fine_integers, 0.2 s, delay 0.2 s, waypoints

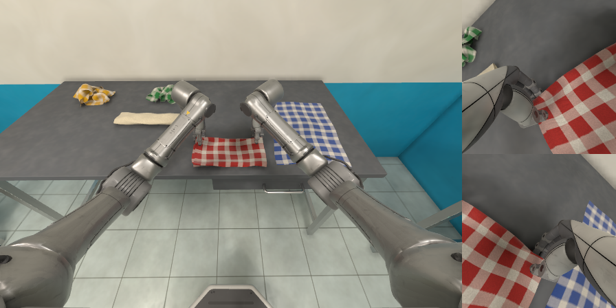R 717 -108 832, -37 0 -93, 93 1 -37, 16, tips 16 34 134, 25 67 135, 6 67 135, -12 68 131. L 708 132 831, -37 0 -93, -93 0 37, 17, tips 16 -34 134, 25 -67 135, 6 -67 135, -12 -68 131. Base. Head 0 48. Camera 136 0 1386, 67 0 -75, 0 -100 0
71742,-10826,83167,-20080,-20183,3828,1632,1586,3432,13440,2452,6675,13535,648,6693,13530,-1158,6772,13119,70775,13185,83072,20176,-20098,-3908,1678,1580,-3399,13445,2478,-6698,13515,619,-6696,13528,-1151,-6809,13131,0,0,0,6,8375

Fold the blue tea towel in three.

72131,-10805,83734,-20137,-20246,3734,2548,1503,2884,13441,2454,7230,13537,649,7250,13530,-1160,7306,13121,71140,13202,83648,20250,-20172,-3814,2508,1497,-2900,13446,2480,-7248,13513,620,-7246,13527,-1153,-7339,13133,66,49,7,-14,8368
